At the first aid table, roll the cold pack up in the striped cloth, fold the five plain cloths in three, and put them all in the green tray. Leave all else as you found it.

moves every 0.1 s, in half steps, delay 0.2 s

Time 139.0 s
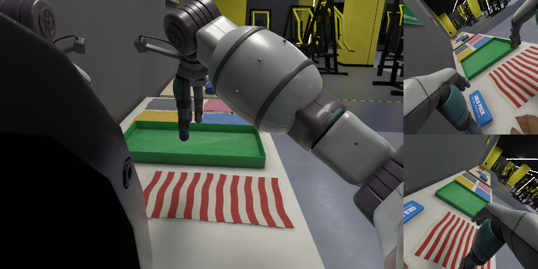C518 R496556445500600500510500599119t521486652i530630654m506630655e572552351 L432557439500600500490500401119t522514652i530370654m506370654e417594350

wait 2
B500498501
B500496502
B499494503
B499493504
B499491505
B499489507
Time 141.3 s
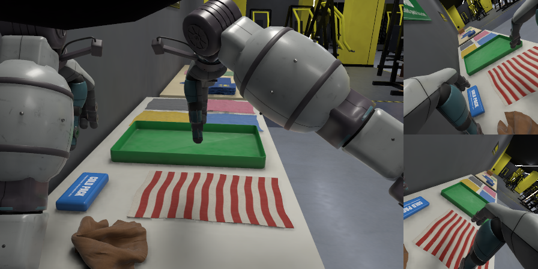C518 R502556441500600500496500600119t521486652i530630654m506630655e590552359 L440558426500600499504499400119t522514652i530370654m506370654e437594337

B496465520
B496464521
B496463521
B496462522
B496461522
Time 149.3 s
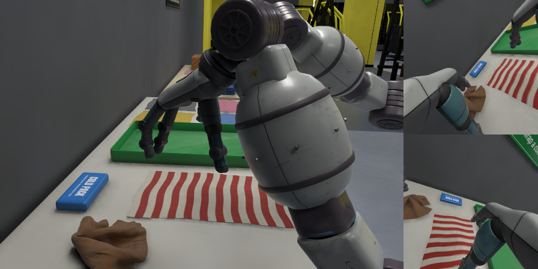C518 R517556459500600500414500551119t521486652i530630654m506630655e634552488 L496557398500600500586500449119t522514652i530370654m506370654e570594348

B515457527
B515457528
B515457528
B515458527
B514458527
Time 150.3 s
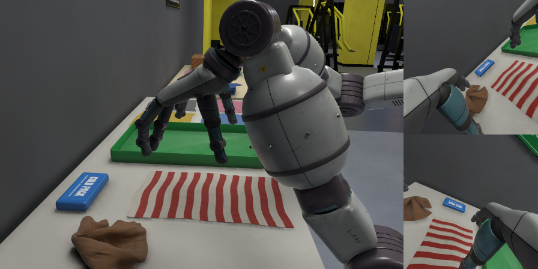C518 R503556468500600500405500532119t521486652i530630654m506630655e612552520 L494557405500600500595500468119t522514652i530370654m506370654e577594370

B513462524
B513462524
B512464524
B512465523
B512466521
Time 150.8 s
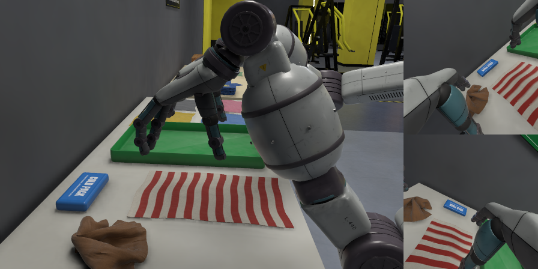C518 R496556472500600500403500524119t521486652i530630654m506630655e601552533 L493557408500600500597500476119t522514652i530370654m506370654e579594380

B511467520
B510469520
B510471519
B510473518
B509474516
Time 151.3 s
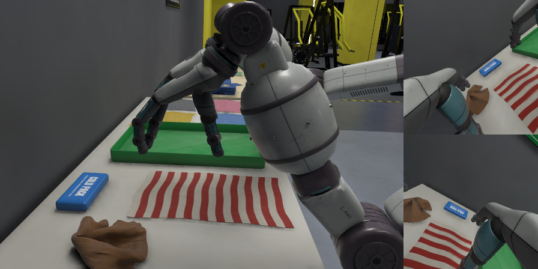C518 R491556474500600500402500518119t521486652i530630654m506630655e590552543 L492557410500600500598499483119t522514652i530370654m506370654e580594389

B508476515
B507478514
B507480513
B506482512
B505484511
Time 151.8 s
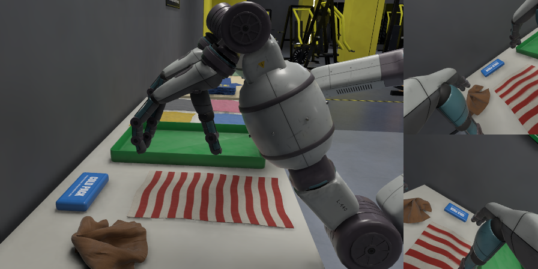C518 R487556476500600500401500512119t521486652i530630654m506630655e582552549 L491557412500600500599500488119t522514652i530370654m506370654e580594395

B504485510
B504487508
B504490506
B503493505
B502495504
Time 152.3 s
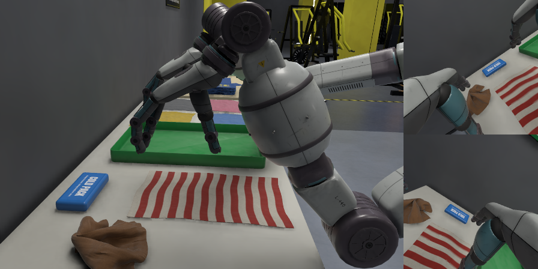C518 R484556476500600500400500509119t521486652i530630654m506630655e577552553 L491557413500600500600500491119t522514652i530370654m506370654e580594399

B501496502
hold
hold
hold
hold
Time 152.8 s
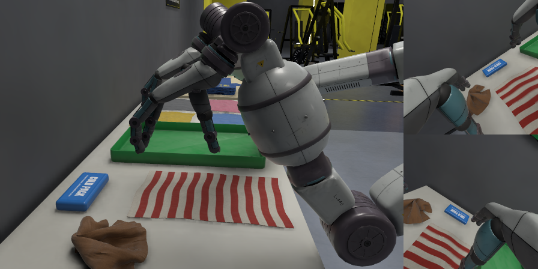C518 R484556477500600500400500508119t521486652i530630654m506630655e576552554 L491557413500600500600500492119t522514652i530370654m506370654e580594400

hold
hold
hold
R510500509 L488500508t500498501i500502501m500502500e495494485
R520500519 L474502517t500495501i500505501m500506500e489488467
R532502532 L457504525t500492501i500508501m500509500e484478455
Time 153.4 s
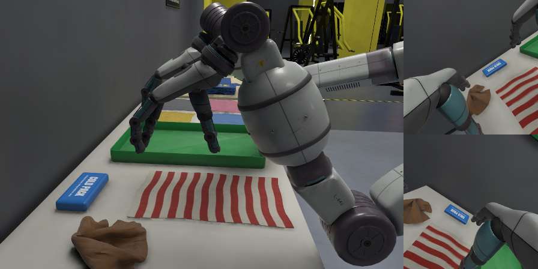C518 R484556476500600500400500508119t521486652i530630654m506630655e576553555 L491557413500600500600500492119t522514652i530370654m506370654e579594399

R542504542 L445506535t500493501m500505500e478470452
R554504551 L432508544t500495500i500504500m500505500e474460445
R561508555 L425516550t500496501i500501500m500501500e472452442
R565508556 L422518552t500489501i500506501m500504500e471446446
R566506554 L425522550t500499500i500500499m500501500e472450469
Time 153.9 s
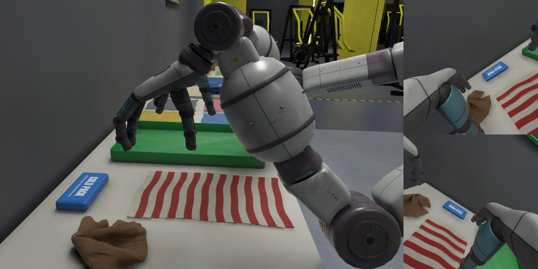C518 R496557488500600500400500508119t521486652i530630654m506630655e585556567 L475560423501600499600498492103t522503653i530380655m506379654e573584386

R566510550 L427526551503500503500t500494500i500504500m500503500e475462500
R565510548 L428528553t499506499i500498499m499500500e476462507
R565512546 L430530554m500499500e475460509
R568512544 L431532550i500498500m500499500e476456507
R569512540 L433534550t500502500e478462524
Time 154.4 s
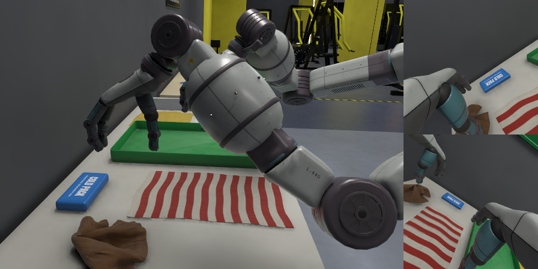C518 R512559499499600500400499508119t521486652i530630654m506630655e598559582 L458566434502600499600498492098t521500654i530382655m505381654e565572384

R567514538 L435532551e480468541
R568514536 L438536554e484474554
R568514536 L440540554e485474556
R568516534 L441546550e487472557
R569520530 L445552551
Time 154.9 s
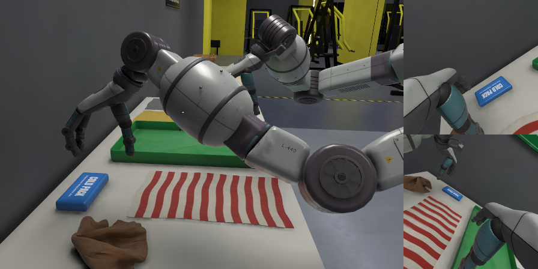C518 R529563509500600500400500508119t521486652i530630654m506630655e613560595 L442575447502600499600498492102t521503653i530381655m506380654e560562394

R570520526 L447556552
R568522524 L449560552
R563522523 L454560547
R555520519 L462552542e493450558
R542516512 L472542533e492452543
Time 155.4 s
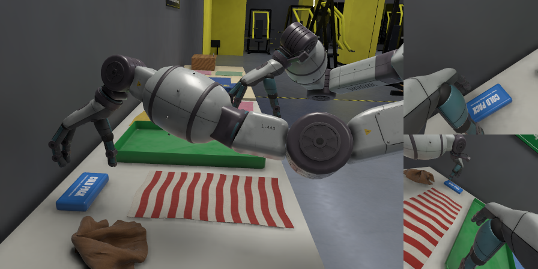C518 R547568516500600500400500508119t521486652i530630654m506630655e631559605 L428589459502600500600498492102t521503654i530381655m506380654e556551412

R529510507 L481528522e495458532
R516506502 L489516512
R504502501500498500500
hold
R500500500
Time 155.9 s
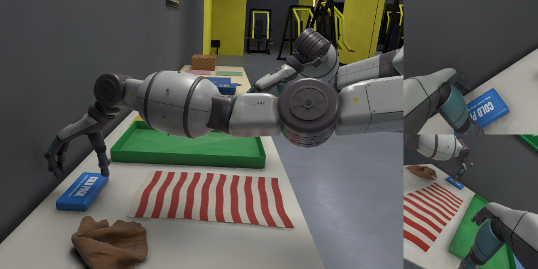C518 R556571518500600500400500508119t521486652i530630654m506630655e638557609 L423597465500600499600500492102t521503654i530381655m506380654e555542419

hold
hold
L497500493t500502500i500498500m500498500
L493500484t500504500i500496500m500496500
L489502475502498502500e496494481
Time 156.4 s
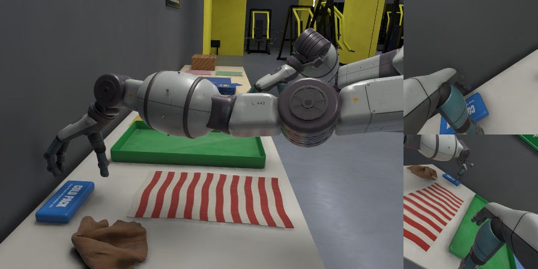C518 R556571518500600500400500507119t521486652i530630654m506630655e638557609 L423597465500600500600500492102t521503654i530381655m506380654e555542419

L489502469e496498474
L487504460502500502500
L486506464
L487508468501500504500
L491508475
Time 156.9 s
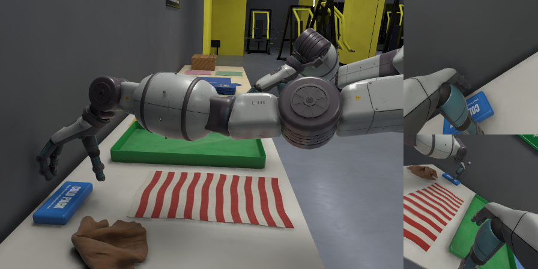C518 R556571518500600500400500507119t521486652i530630654m506630655e638557609 L420598456499600501600501493110t521507653i530377655m506377654e554541415

L495516478
L495516487
L497524493
L498528498500500502500
L498526498
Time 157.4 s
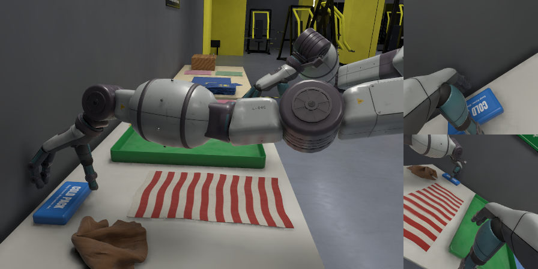C518 R556571518500600500400500507119t521486652i530630654m506630655e638557609 L418601452497600501600503493110t521507653i530377655m506377654e554542413

L498520498
L500508500
hold
L500502498
hold
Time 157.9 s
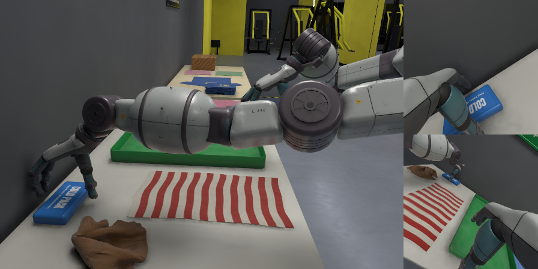C518 R556571518500600500400500507119t521486652i530630654m506630655e638557609 L418606452496600501600504493110t521507653i530377655m506377654e555544414

hold
hold
L500504500
L500508500
L500510500
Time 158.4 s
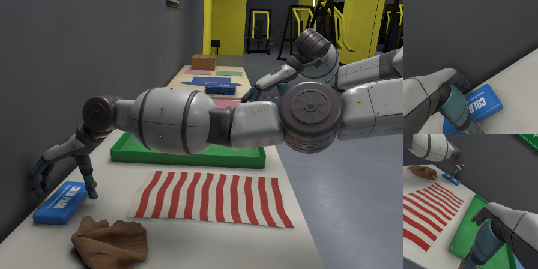C518 R556571518500600500400500507119t521486652i530630654m506630655e638557609 L418607451496600501600504493110t521507653i530377655m506377654e555543414

L500510500
L500512500
L500512500500500498500
hold
hold
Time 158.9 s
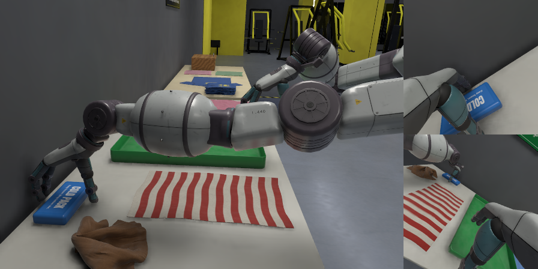C518 R556571518500600500400500507119t521486652i530630654m506630655e638557609 L418609451497600501600503493110t521507653i530377655m506377654e555542416

hold
hold
hold
hold
Lt500498500i500503500m500504500
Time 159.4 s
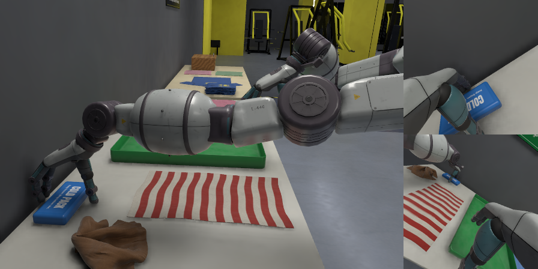C518 R556571518500600500400500507119t521486652i530630654m506630655e638557609 L418609451497600501600503493110t521507653i530377655m506377654e555541417

Lt500494500i500507500m500507500
Lt500491500i500509500m500510500
Lt500490500i500510500m500510500
Lt500490500i500510500m500511500
Lt500491500i500511500m500511500
Lt500491500i500511500m500511500
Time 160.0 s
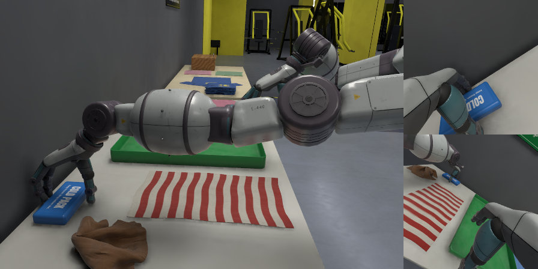C518 R556571518500600500400500507119t521486652i530630654m506630655e638557609 L418609451497600501600503493088t521497654i530389655m506388654e555541417

Lt500491500i500497500m500498500
Lt500497500i500501500m500500499
Lt500490500i500506500m500502500
Lt501487499i500513499m500508499
hold
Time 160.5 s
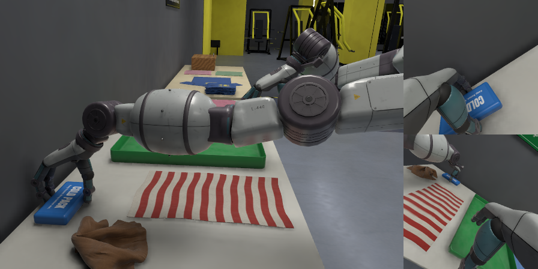C518 R556571518500600500400500507119t521486652i530630654m506630655e638557609 L418609451497600501600503493076t521490654i530394655m506393654e555541417

Lt501484499i500512499m500508499
hold
hold
L503486503
L505472503498500502500
L513460507e501530453
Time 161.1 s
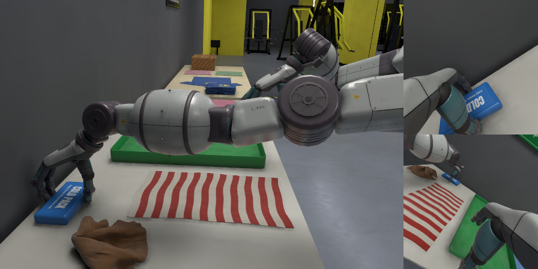C518 R555571518500600500400500507119t521486652i530630654m506630655e638557609 L418609452497600501600503493075t521491653i530396654m506396654e555542416

L519450515
L535448528500502500500
L548452540
L563460547
L568464551
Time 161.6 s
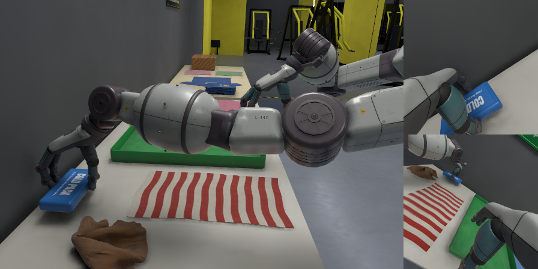C518 R555571518500600500400500507119t521486652i530630654m506630655e638557609 L423599456496600500600504492075t522491653i530396654m506396654e556551404

L574474544
L574482535
L575490523
L575494515500502498500e517538461
L576498507e518536457
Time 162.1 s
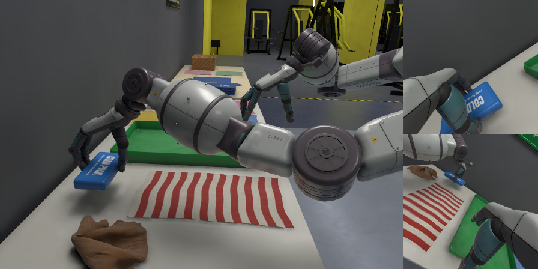C518 R555571518500600500400500507119t521486652i530630654m506630655e638557609 L443592467495600500600505492075t522491653i530396654m506396654e561564395

L579500506e521536462
L581500506e522536466
L583500507e524536467
L585502503e524536468
L587500504e526534469
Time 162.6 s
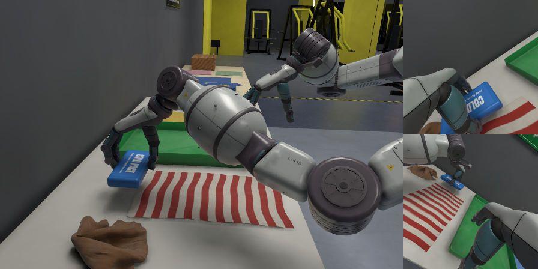C518 R555571518500600500400500507119t521486652i530630654m506630655e638557609 L461592469495600500600505491075t522491653i530396654m506396654e567574385

L588502502e525532471
L588502502e525530473
L587504497t499483499e525528473
L587504497
L583504496
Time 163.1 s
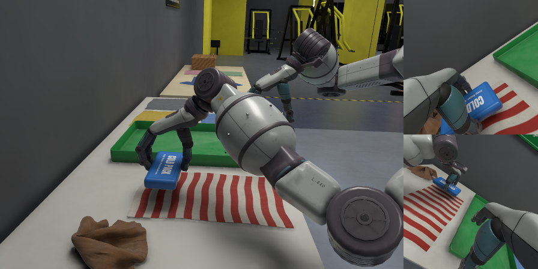C518 R555571518500600500400500507119t521486652i530630654m506630655e638557609 L487593469495600501599505491075t522491653i530396654m506396654e574583376

L580504498498502498500
L579506496
L577508493e524520477
L573514494e524520477
L567522495e527522480
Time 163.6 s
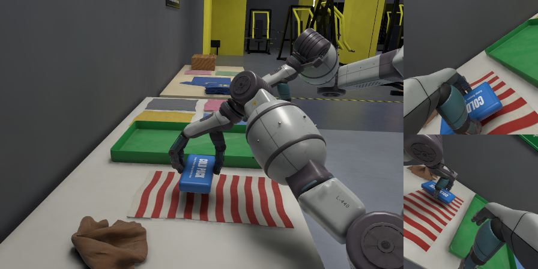C518 R555571518500600500400500507119t521486652i530630654m506630655e638557609 L506595468496600500599505490075t521491653i530396654m506396654e581590370

R500500500 L559532493e531526482
L548538495e531526482
L535534498e524520487
L525526498e516514491
L513510499e507506495
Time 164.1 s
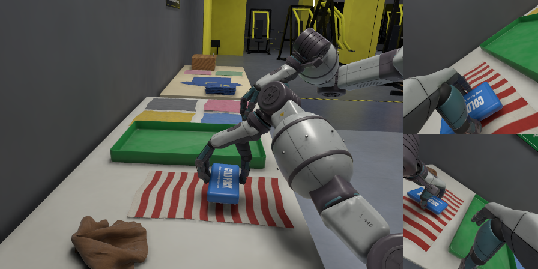C518 R555571518500600500400500507119t521486652i530630654m506630655e638557609 L522603466496600500599504490075t521491653i530396654m506396654e589597365

hold
Lt501483500
L500498500
hold
L501498504
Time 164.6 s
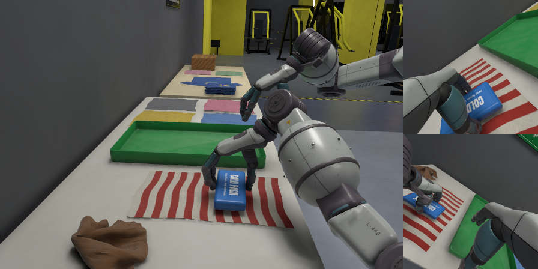C518 R555571518500600500400500507119t521486652i530630654m506630655e638557609 L524605466496600500599504490075t521491654i530396654m506396654e590598364

L500500508
L499502512
L497502512
L500502510
L500504508
L501508504
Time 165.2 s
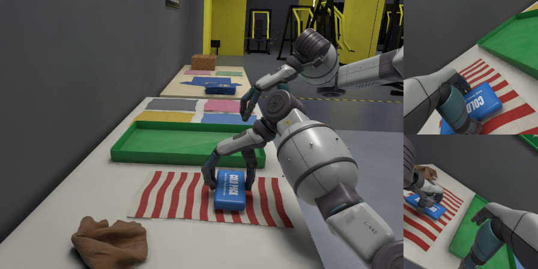C518 R555571518500600500400500507119t521486652i530630654m506630655e638557609 L523606468496600500599504490075t521491654i530396654m506396654e589598366

L500508502
L500508500
L502508502
L502510500
L502510500
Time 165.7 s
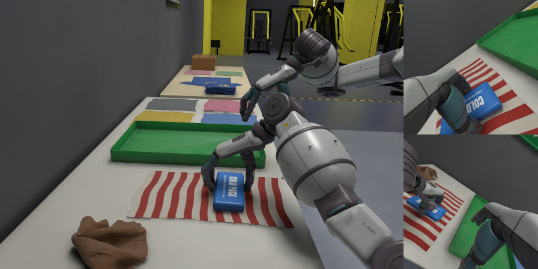C518 R555571518500600500400500507119t521486652i530630654m506630655e638557609 L523609469496600500599504490075t521491654i530396654m506396654e590599367

L500498500
L500496500
L500498500
hold
hold
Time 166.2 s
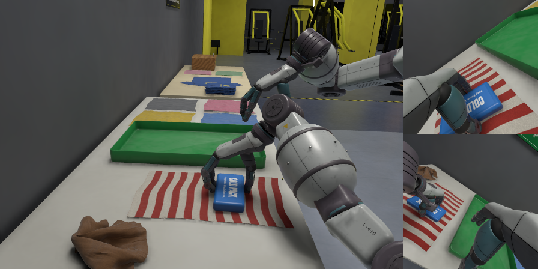C518 R555571518500600500400500507119t521486652i530630654m506630655e638557609 L523609469497600500599503490075t521491654i530396654m506396654e590599367

hold
L500500500t501488500i499507500m500504500
Lt500496500i500502500m500501500
Lt500501500i500499500m500499500
hold
Lt500501500i500499500m500499500
Li500499500m500499500
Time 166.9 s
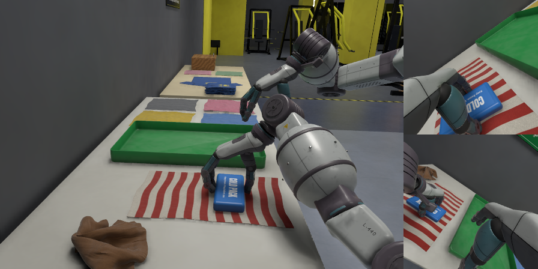C518 R555571518500600500400500507119t521486652i530630654m506630655e638557609 L524609470497600500599503490079t521494654i530394654m506394655e590599367

Lt500503500i500497500m500497500
Lt500507500i500491500m500492500
Lt500509500i500490500m500491500
Lt500505500m500493500
Lt501500500
Lt500498500
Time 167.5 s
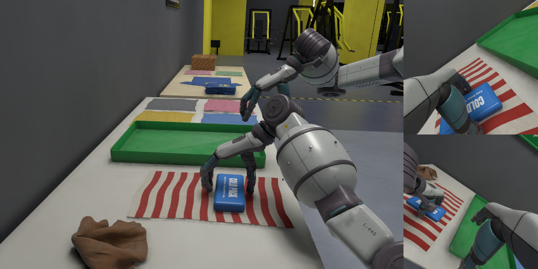C518 R555571518500600500400500507119t521486652i530630654m506630655e638557609 L524609469496600500599504490097t521502654i530384654m505384655e590599367

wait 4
L500498500
L500492500
L500482500
L500472500
L500466500
L503462497
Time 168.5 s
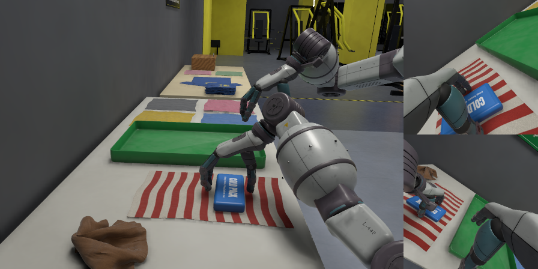C518 R555571518500600500400500507119t521486652i530630654m506630655e638557609 L524606469496600500599504490096t521500654i530384654m505384655e589598368

L506466493
L503478495
hold
hold
L500500500t500501500i500501500
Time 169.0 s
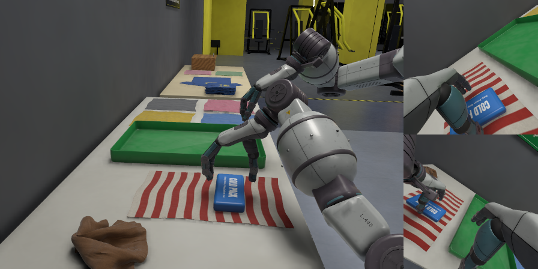C518 R556571518500600500400500507119t521486652i530630654m506630655e638557609 L524599469496600500599504490096t521500654i530384654m505384655e587597368

R499502496t500503501i500497501m500496500 L503498495t500498500i500504500m500504500
R500506492t500507501i500493501m500493500 L509496490t500494500i500508500m500507500
R499510485t500510501i500490501m500490500 L514496483500500498500t500491500i500510500m500510500
R500514484t500511500i500490500m500489500 L518494477t500490500i500511500m500511500e507498477
R499518479t500510500i500490500m500489500 L521492472t500490500i500511500m500511500e509496471
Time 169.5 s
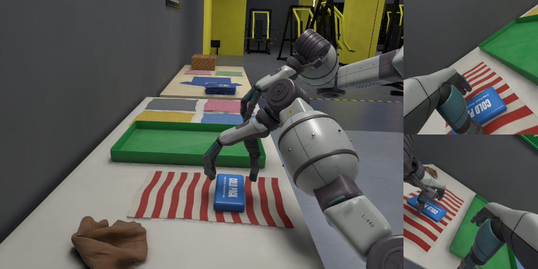C518 R555572517500600500400500508109t522493653i530622655m506623654e637558608 L526598467497600500599503490083t521495654i530391654m506391655e588597367

R499520477500502500500t500510500i500490500m500489500 L524492468t500491500i500511500m500511500
R500522475t500511500i500490500m500489500 L524496467500498498500t500491500i500511500m500511500
R500522475t500511500i500490500m500489500 L524496468t500491500i500511500m500511500
R500524475t500511500i500489500m500489500 L523496470498500498500t500491500i500505500m500505500
R499524477t500511500i500489500m500489500 L523496472t500490500i500505500m500505500
